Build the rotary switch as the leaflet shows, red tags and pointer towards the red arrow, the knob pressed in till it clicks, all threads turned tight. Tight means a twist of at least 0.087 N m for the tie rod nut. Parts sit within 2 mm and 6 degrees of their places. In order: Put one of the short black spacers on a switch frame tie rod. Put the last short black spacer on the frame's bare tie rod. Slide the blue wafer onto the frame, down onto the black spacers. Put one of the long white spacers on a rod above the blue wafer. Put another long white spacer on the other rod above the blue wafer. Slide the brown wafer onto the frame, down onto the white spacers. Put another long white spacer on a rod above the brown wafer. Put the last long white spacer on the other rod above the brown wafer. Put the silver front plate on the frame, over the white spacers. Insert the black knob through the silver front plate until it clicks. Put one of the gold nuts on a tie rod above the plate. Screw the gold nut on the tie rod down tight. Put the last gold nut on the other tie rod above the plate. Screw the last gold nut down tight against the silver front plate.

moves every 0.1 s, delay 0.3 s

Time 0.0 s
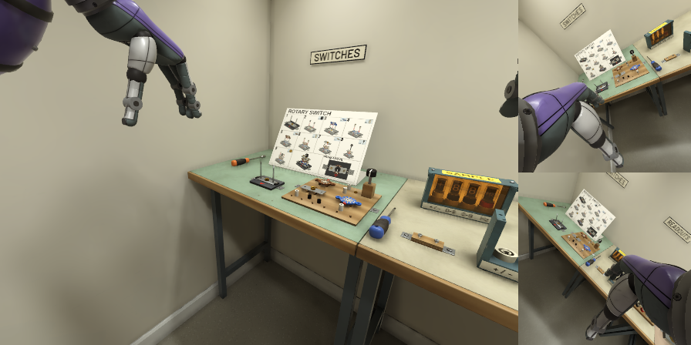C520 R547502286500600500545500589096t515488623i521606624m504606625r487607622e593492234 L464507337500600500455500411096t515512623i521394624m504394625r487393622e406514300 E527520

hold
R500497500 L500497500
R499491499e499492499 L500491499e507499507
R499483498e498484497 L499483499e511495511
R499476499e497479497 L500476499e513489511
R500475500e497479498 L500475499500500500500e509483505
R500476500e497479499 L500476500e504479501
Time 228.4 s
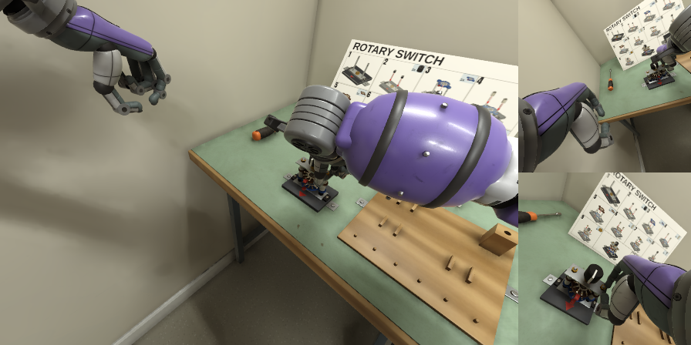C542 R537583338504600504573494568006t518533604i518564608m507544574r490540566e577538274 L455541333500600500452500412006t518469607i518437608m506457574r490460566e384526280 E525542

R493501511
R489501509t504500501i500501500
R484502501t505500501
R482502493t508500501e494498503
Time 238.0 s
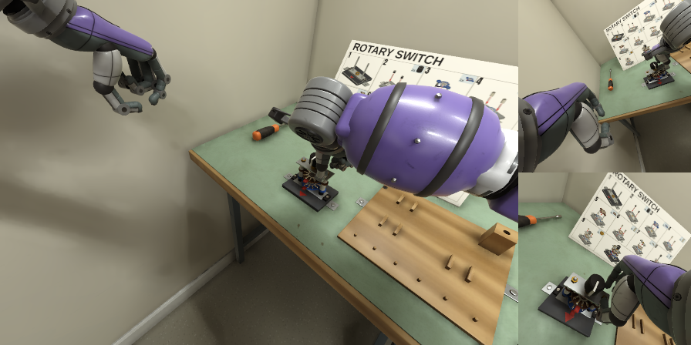C542 R537582344503600503572495569011t515528608i518564607m507544574r490540566e576537276 L455541333500600500452500412006t518469607i518437608m506457574r490460566e384526280 E525542

R497500497
Rt499499501
hold
R500500500500499500500
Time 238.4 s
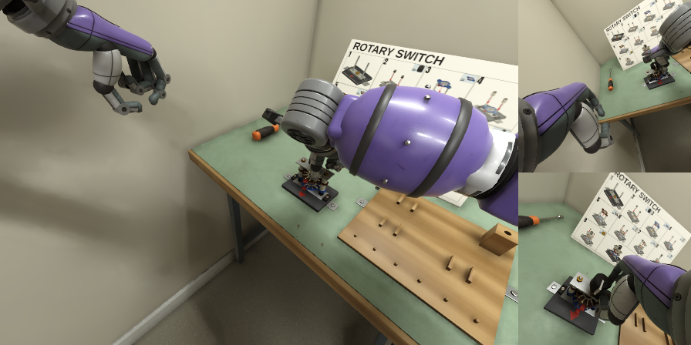C542 R535583343504600504573495568007t519532605i518564607m507544574r490540566e574537276 L455541333500600500452500412006t518469607i518437608m506457574r490460566e384526280 E525542

R500500500500494500500t499501500i500497499r500500499
R501500499500486500500t500503499i501496499m500500497r500500497
R503500498500475500500
R504500497500467500500t500499501i500501501m500500501r500500501e532497481
R504500497500465500500e532497479
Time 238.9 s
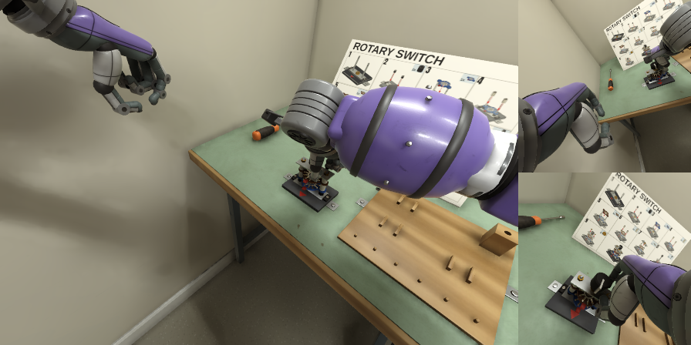C542 R535583343504600504572495569008t518531606i518564607m507544574r490540566e575537276 L455541333500600500452500412006t518469607i518437608m506457574r490460566e384526280 E525542

R503500498500470500500i499502501e525498482
R501502499500479500500
R501503499500488500500
R500503499500495501500
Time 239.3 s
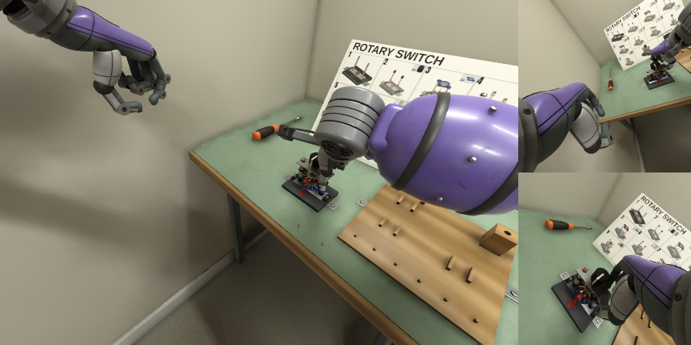C542 R536583342502600505541495591005t518532606i518561607m507544572r490540565e586537269 L455541333500600500452500412006t518469607i518437608m506457574r490460566e384526280 E525542

hold
R501503500t499498501
hold
Rt499502501i500497500
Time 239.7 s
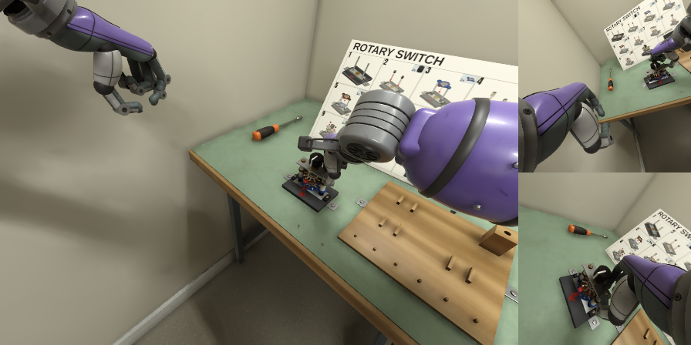C542 R536583341501600506515494599006t518533606i518563608m507544574r490540566e591537266 L455541333500600500452500412006t518469607i518437608m506457574r490460566e384526280 E525542

R501504500t500503501i501495500
R501505500
R501506500t500503501i500495500
Rt500500501i500496500
Rt500497501i500498500
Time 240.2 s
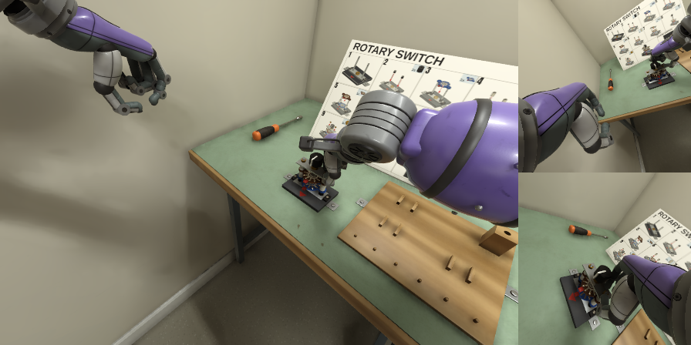C542 R536583341501600506515494599004t517533605i518562608m507544574r490540566e591537265 L455541333500600500452500412006t518469607i518437608m506457574r490460566e384526280 E525542

Rt501510495i502489494m500500498r500500499
Rt503522486i505480485m500500497r500500497
Rt505529479i507475478m500500497
Rm500500497r500500497
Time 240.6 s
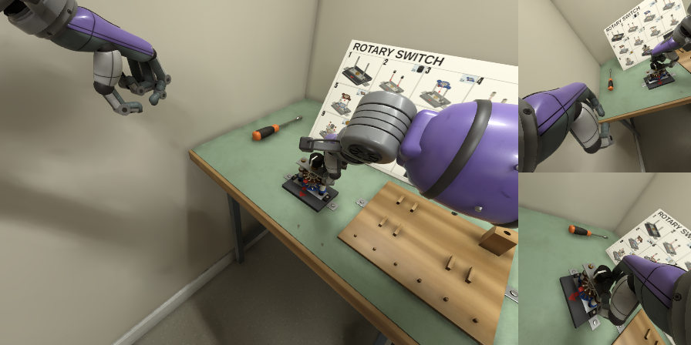C542 R536583342500600506515494599000t517535605i519556607m507544574r490540566e591537265 L455541333500600500452500412006t518469607i518437608m506457574r490460566e384526280 E525542

Rt505529478i507473476m500500497r500500497
Ri507472476m500500497
Rm500500497r500500497
hold
Rm500500497r500501497
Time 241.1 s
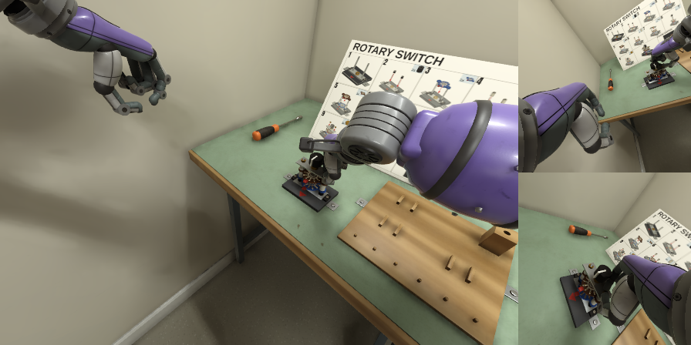C542 R536583341500600506515494599000t517536605i519557607m507544570r490540562e591537266 L455541333500600500452500412006t518469607i518437608m506457574r490460566e384526280 E525542

hold
Rm500500497r500501498
hold
Rm500501498r500501498
hold
R501505501499502500500
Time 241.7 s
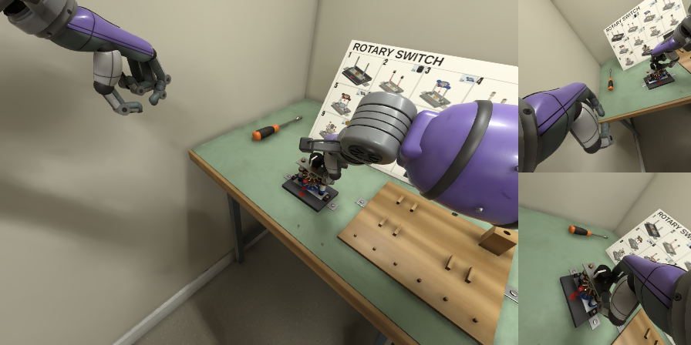C542 R536583341501600506515494599000t518537605i519557608m507544564r490541557e591537266 L455541333500600500452500412006t518469607i518437608m506457574r490460566e384526280 E525542

R501505501499506500500
R501505501499511500500
R501506501499514500500
R501506501499514500500
R501505501499514500500
R501505501499515499500
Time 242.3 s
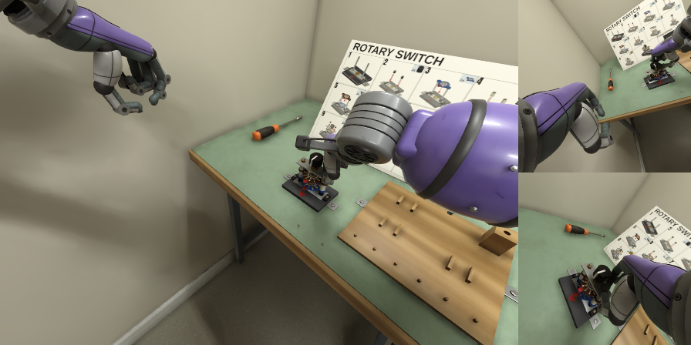C542 R536583341501600506520494598000t518537605i519557608m507545563r490542556e590537266 L455541333500600500452500412006t518469607i518437608m506457574r490460566e384526280 E525542

R501505501500515499500
R501505501500515500500e490500507
R501505501499514500500e488499508
R501505501499514500500e487502508
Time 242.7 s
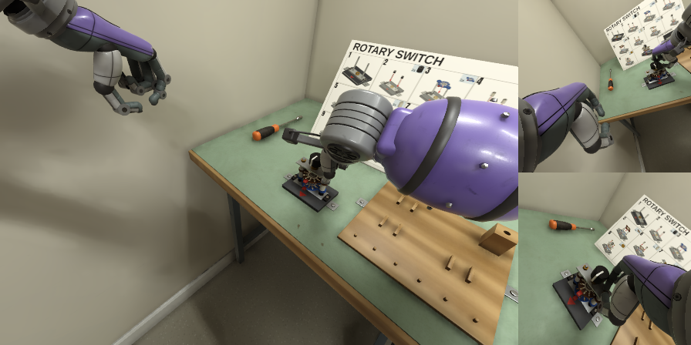C542 R536583341502600505538495593000t518537605i519557608m507545563r490542556e586538269 L455541333500600500452500412006t518469607i518437608m506457574r490460566e384526280 E525542

R501505501499515500500e488503507
R501505500500515500500e488502507
R501505500500515500500
R501505500499514500500
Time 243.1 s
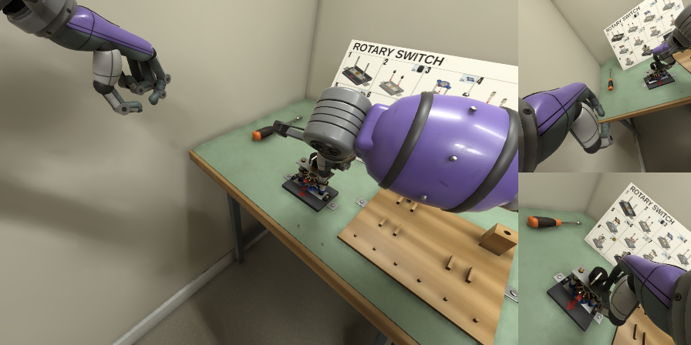C542 R536583341503600505556494582000t518537605i519557608m507545563r490542556e582538272 L455541333500600500452500412006t518469607i518437608m506457574r490460566e384526280 E525542

R501505500499514500500
R501505500499514500500
R501505500500514500500
R501505500500515500500e487496506
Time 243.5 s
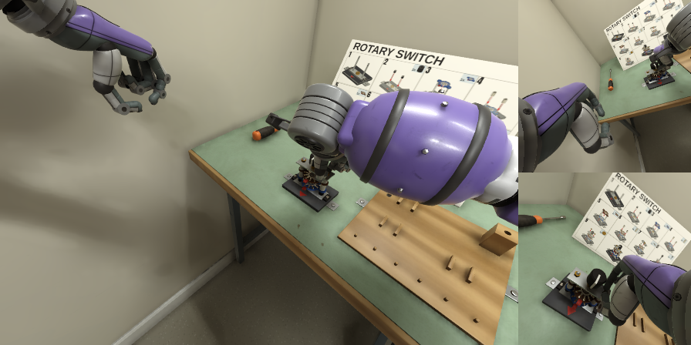C542 R536583341503600504571495570000t518537605i519558608m507545563r490542556e577538275 L455540333500600500452500412006t518469607i518437608m506457574r490460566e384526280 E525542

R501505500499515500500e486490507
R501505500499515499500e485487507
R501505500499514500500e486490506
R501505500499514500500e485491506
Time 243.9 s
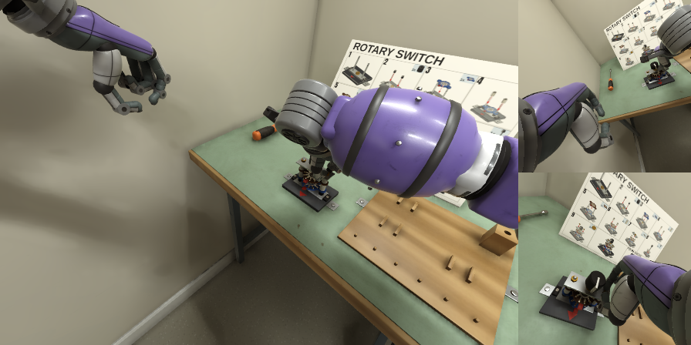C542 R536583341504600504583495555000t518537605i519558608m507545563r490542556e572538277 L455541333500600500452500412006t518469607i518437608m506457574r490460566e384526280 E525542

R501505500500514500500e485493506
R501505500500514500500e486498505
R501505500499514500500e485502505
R501505500499513500500
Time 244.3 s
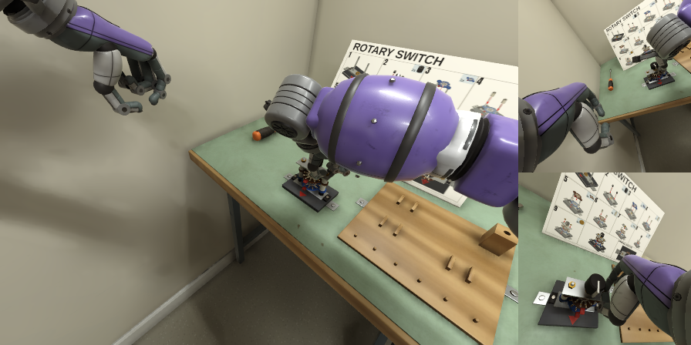C542 R536583341505600502592495538000t518537605i519557608m507545563r490542556e567532280 L455541333500600500452500412006t518469607i518437608m506457574r490460566e384526280 E525542

R501505500500509500500
hold
hold
hold
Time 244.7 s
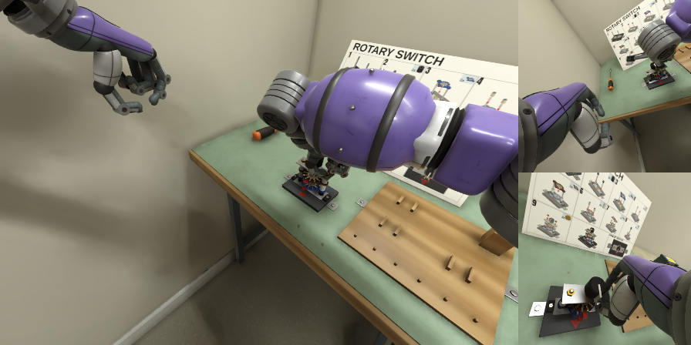C542 R536583341505600501598495521000t518537605i519557608m507545563r490542556e561532281 L455541333500600500452500412006t518469607i518437608m506457574r490460566e384526280 E525542

R500500501500500500500
hold
hold
hold
R500500500500500500500
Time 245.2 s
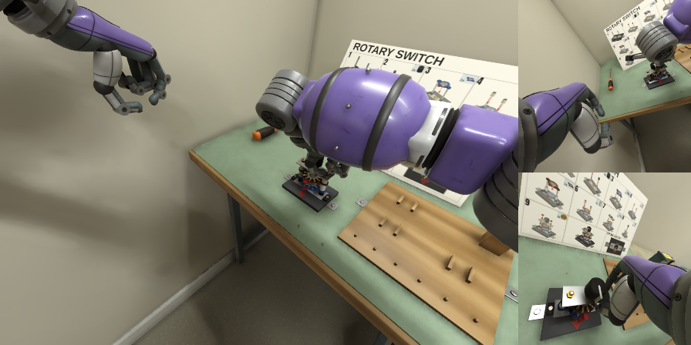C542 R536583341505600502598495518000t518537605i519557608m507545563r490542556e561532281 L455541333500600500452500412006t518469607i518437608m506457574r490460566e384526280 E525542

hold
hold
hold
Rt503522485i505476482r500501500
Rt501508495i502491495
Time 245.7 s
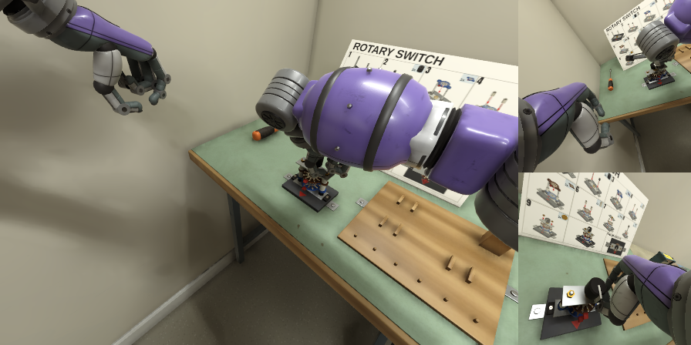C542 R536583341505600502598495519000t518537606i519558608m507545563r490542556e561532281 L455541333500600500452500412006t518469607i518437608m506457574r490460566e384526280 E525542

Rt500499500i500501500r500499500
Rt500499500r500499500
Rt500498500i499503500
Rt500497500i499503500
Rt500495500i499505500m500500502r500500502
Ri499505500m500499505r500499505
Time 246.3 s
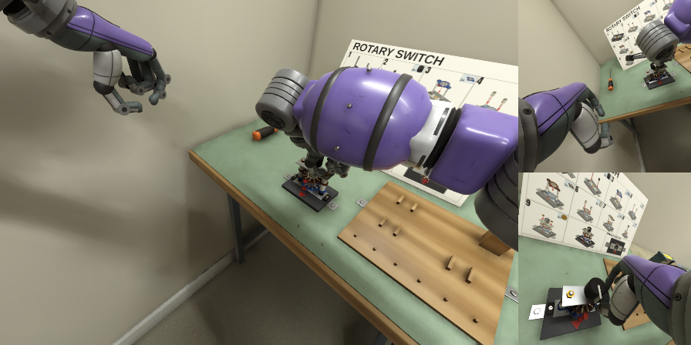C542 R536583341505600502598495519000t518536606i519558608m507545563r490542556e561532281 L455541333500600500452500412006t518469607i518437608m506457574r490460566e384526280 E525542

Ri499503500m500500506r500499505
Rt500499501m500500506r500499506
Rm499500506r500499506
R501499500500499500500i500499500
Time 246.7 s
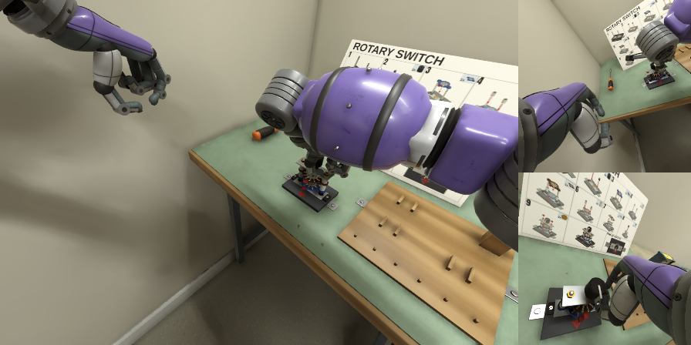C542 R536583341505600502598495519006t518532606i518563608m507544565r490542558e561532281 L455541333500600500452500412006t518469607i518437608m506457574r490460566e384526280 E525542

R501499500499496500500
R501499500499486500500m500500502
R500499499500475500500e522485493
R500498499500469500500
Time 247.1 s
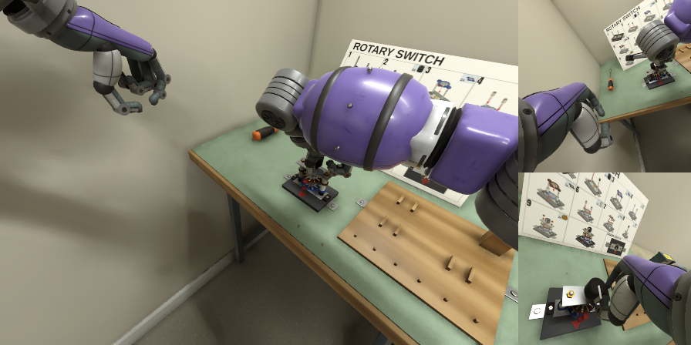C542 R536583341505600502598495520007t518531606i518564608m506544573r490540565e561532281 L455541333500600500452500412006t518469607i518437608m506457574r490460566e384526280 E525542

R500498499500469500500e528485488
R500500500500476500500
R500499500500484500500
R499500500500492500500
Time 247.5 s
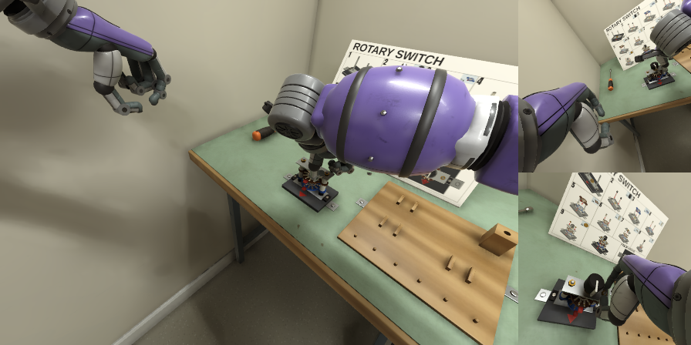C542 R536582341505600503585495552007t518531607i518563608m506544574r490540566e569527278 L455541333500600500452500412006t518469607i518437608m506457574r490460566e384526280 E525542

hold
hold
hold
R501500500500495501500
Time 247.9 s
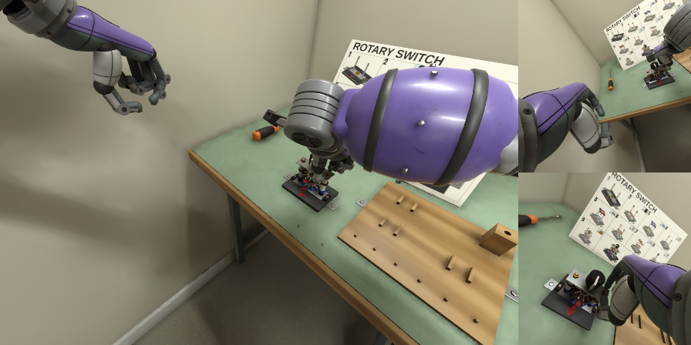C542 R536582340504600504573494568007t518531607i518563608m506544574r490540566e575525275 L455541333500600500452500412006t518469607i518437608m506457574r490460566e384526280 E525542

R501501500500487501500
R502501501500476500500
R502502501499468500500e526497484
R502502501499466501500
R501501501500470501500
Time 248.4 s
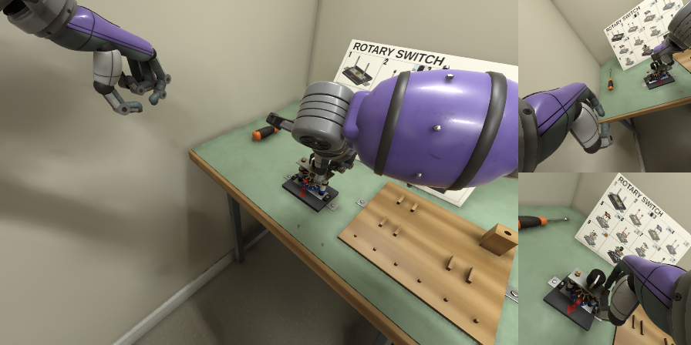C542 R536582341503600504567495574007t518531607i518563608m506544574r490540566e578525274 L455541333500600500452500412006t518469607i518437608m506457574r490460566e384526280 E525542

R501502501501478501500
R501503501500487500500
R501503500500495500500
hold
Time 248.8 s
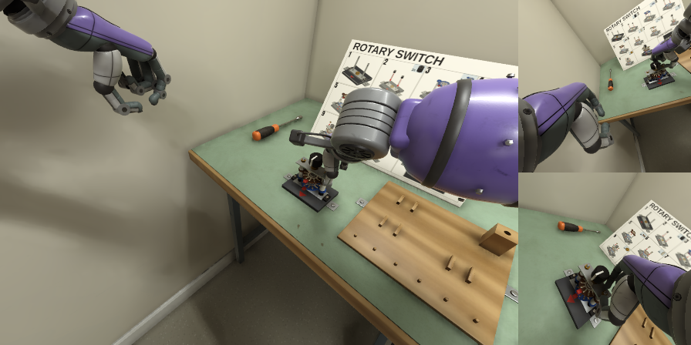C542 R537583341501600505524495597007t518531607i518563608m506544574r490540566e588525268 L455541333500600500452500412006t518469607i518437608m506457574r490460566e384526280 E525542

R501503500
hold
Rt499502501i500497500
R500505500t500504501i501495500
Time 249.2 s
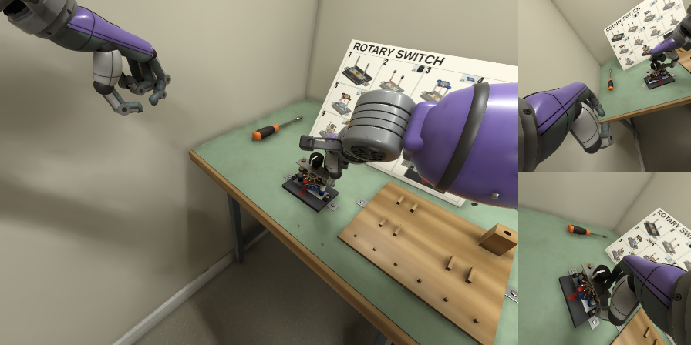C542 R537583341500600505516495599007t518532606i518563608m506544574r490540566e591526266 L455541333500600500452500412006t518469607i518437608m506457574r490460566e384526280 E525542

R500506500i501495500
Ri501495500
Ri500495500
Rt500496501i500495500
Rt501509495i502490494m500500499r500500499
R501506500t503521487i504481486m500500497r500500497
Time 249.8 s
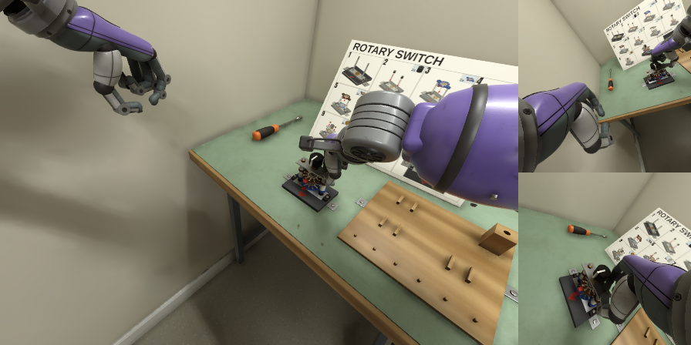C542 R537583341500600506516494598001t517535606i519559608m506544574r490540566e591526266 L455541333500600500452500412006t518469607i518437608m506457574r490460566e384526280 E525542

Rt505530478i507475477
Rm500500497r500500497
Rt505530477i506473476m500500497r500500497
Rm500500497
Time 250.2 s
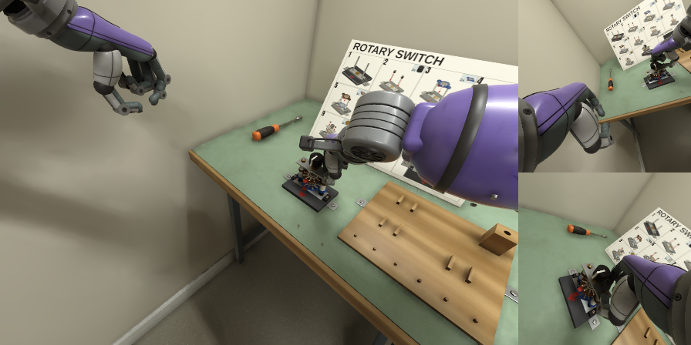C542 R537583342500600506516494598000t518535605i519556607m506544572r490540564e591526266 L455541333500600500452500412006t518469607i518437608m506457574r490460566e384526280 E525542

Rm500500497r500500497
hold
Ri507472475m500500497r500501497
hold
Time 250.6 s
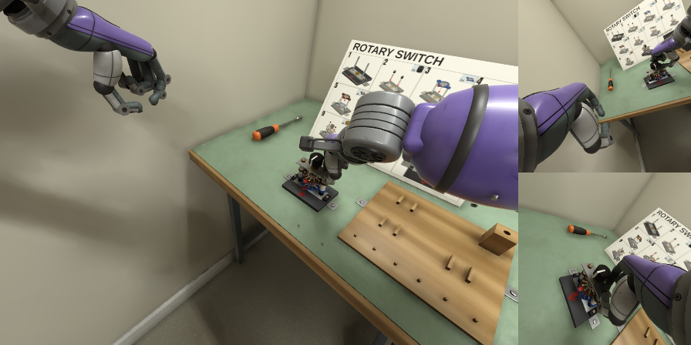C542 R537583341500600506516494599000t518536606i519557608m506544568r490540560e591526266 L455541333500600500452500412006t518469607i518437608m506457574r490460566e384526280 E525542

hold
Rm500500497r500501499
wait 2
R501506501499502500500m500501499r500501499
R501506501499506500500
R501506501499511500500
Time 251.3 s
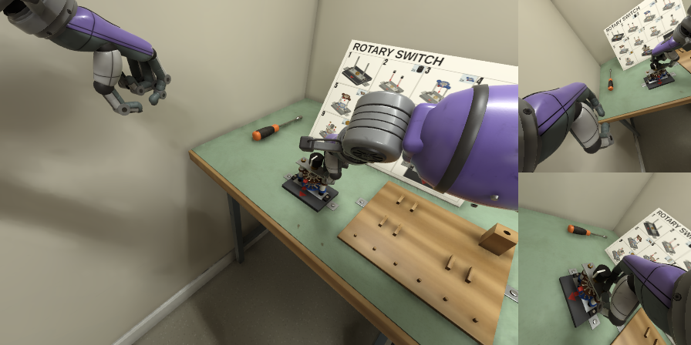C542 R537583341500600506516494599000t517536605i519557608m506544564r490542557e591526266 L455541333500600500452500412006t518469607i518437608m506457574r490460566e384526280 E525542

R501506501499514500500
R501506501499514500500e488499509
R501506501499514500500
R501506501499514500500
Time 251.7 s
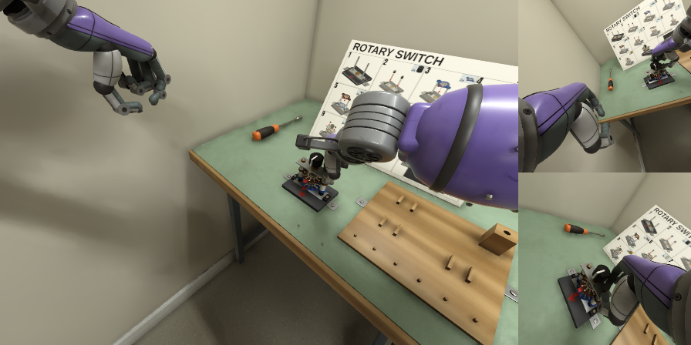C542 R537583341500600506523494597000t517536606i519557608m506545563r490543556e589527267 L455541333500600500452500412006t518469607i518437608m506457574r490460566e384526280 E525542

R501506501499515499500
R501506501499515499500
R501506500499515500500
R501506500499514500500
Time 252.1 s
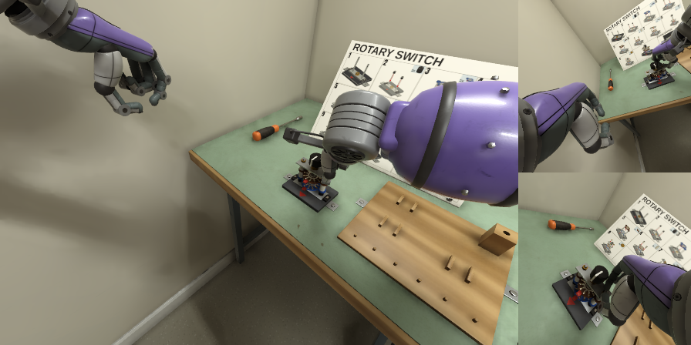C542 R537583341501600505540495591000t517536606i519557608m506545563r490543556e586526270 L455541333500600500452500412006t518469607i518437608m506457574r490460566e384526280 E525542

R501506500499514500500
R501506500499515500500e488501507
R501506500499515500500
R501506500499514499500
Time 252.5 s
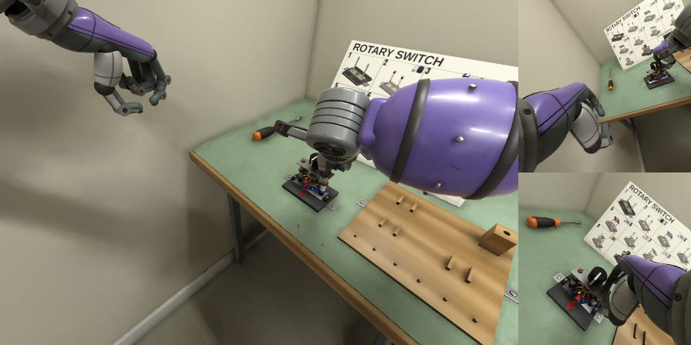C542 R537583341502600505555495583000t517537606i519557608m506545563r490543556e581527273 L455541333500600500452500412006t518469607i518437608m506457574r490460566e384526280 E525542

R501506500499514500500
R501506500499515500500
R501506500499514500500
R501506500499514500500
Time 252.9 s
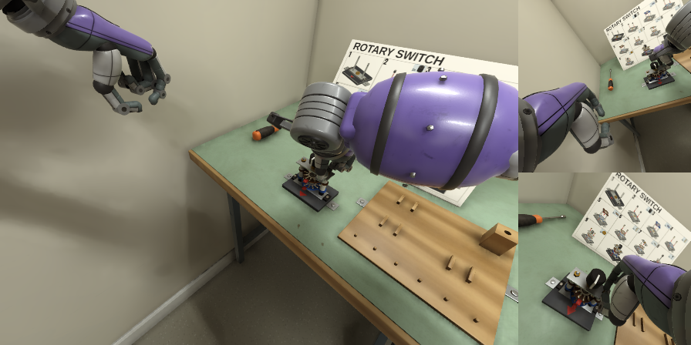C542 R537583341503600504571495570000t517537606i519557608m506545563r490543556e577526275 L455540333500600500452500412006t518469607i518437608m506457574r490460566e384526280 E525542

R501506500499514500500
R501506500499515499500
R501506500499515499500
R501505500500515500500e485502506
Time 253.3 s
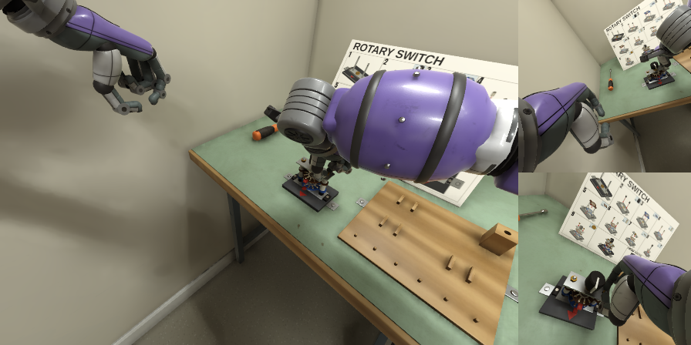C542 R537583341503600503582496557000t517537606i519557608m506545563r490543556e572527277 L455540333500600500452500412006t518469607i518437608m506457574r490460566e384526280 E525542

R501505500500514500500
R501505499499514500500
R501505499499514500500
R501505499499514500500
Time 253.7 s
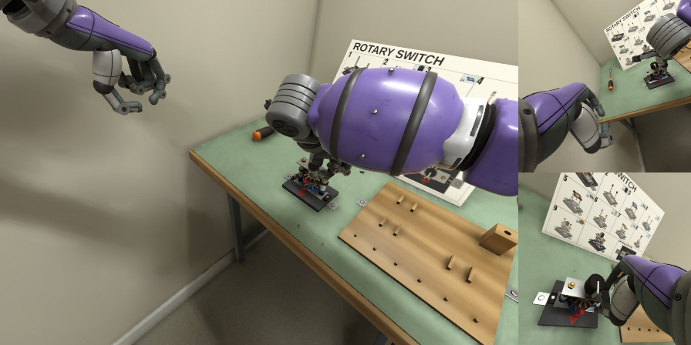C542 R537583341504600502591495540000t516537606i519557608m506545563r490543556e566528279 L455540333500600500452500412006t518469607i518437608m506457574r490460566e384526280 E525542

hold
R501505499499504500500
hold
hold
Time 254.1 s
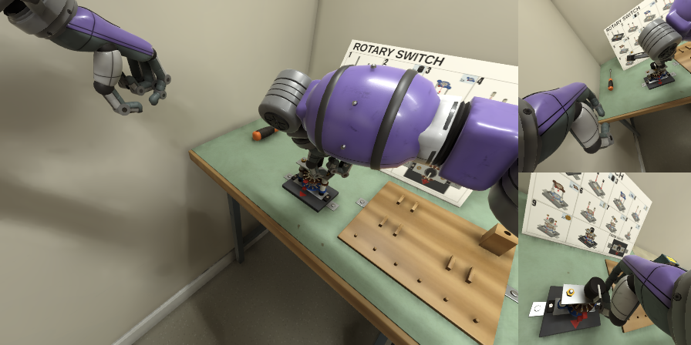C542 R536583341504600501598495521000t516537606i519557608m506545563r490543556e562530281 L455541333500600500452500412006t518469607i518437608m506457574r490460566e384526280 E525542

R500500500500500500500
hold
hold
hold
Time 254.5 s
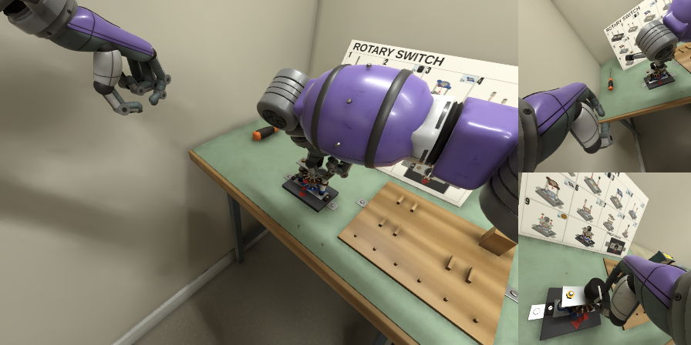C542 R536583341505600501598495518000t516537606i519557608m506545563r490543556e561530281 L455541333500600500452500412006t518469607i518437608m506457574r490460566e384526280 E525542

Rt504519487i504480486
Rt501504498i501496498
Rt500499500i500501500
Rt500498500i500502500
Rt500497500i499503500
Rt500497500i499503500
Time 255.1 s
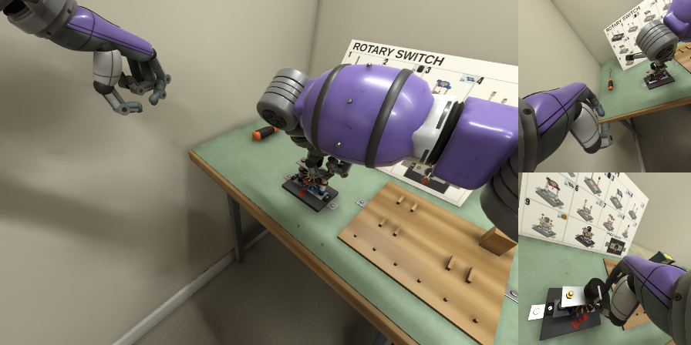C542 R536583341505600501598495519000t516536606i519557608m506545563r490543556e561530281 L455541333500600500452500412006t518469607i518437608m506457574r490460566e384526280 E525542

Rt500495500i499506500m500499503r500499503
Rt501497501m500499506r500499505
Ri499505500r500499505
Ri500501500m500500506r500499506
